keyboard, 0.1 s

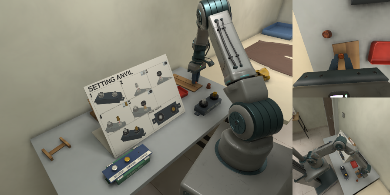R 274 613 1001, 0 100 0, -75 0 -66, 18. Base. Camera 647, -1 59 81, 100 2 0

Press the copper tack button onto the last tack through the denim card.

> a3 r13 s6 x18
